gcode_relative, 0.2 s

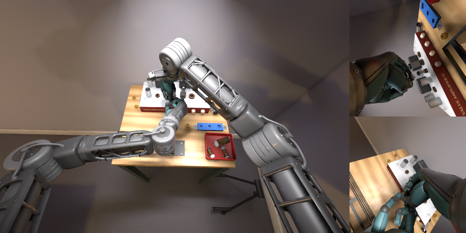R 602 29 178, -31 -16 -94, 84 41 -35, 11, tips 15 35 123, 24 61 125, 5 60 124, -10 40 61. L 590 23 157, 83 42 -37, -46 89 -1, 15, tips 15 -32 124, 23 -62 125, 6 -62 125, -10 -43 56. Head 1 59. Camera 228 1 650, 51 1 -86, 2 -100 0

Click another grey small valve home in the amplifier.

T1 G91 G1 X0.0 Y0.0 Z0.0 A0.0 B0.0 C0.0 S0.0
T1 M100 (thumb) -1.6 -10.3 6.4
T1 M100 (index) 1.1 5.6 2.5
T1 M100 (middle) 0.1 4.9 3.5
T1 M100 (ring) 0.0 0.0 -2.7
T2 G91 G1 X0.0 Y0.0 Z0.0 A0.0 B0.0 C0.0 S0.3
T2 M100 (thumb) -0.3 9.4 3.4
T2 M100 (index) 0.7 -4.8 1.5
T2 M100 (middle) 0.5 -4.0 1.5
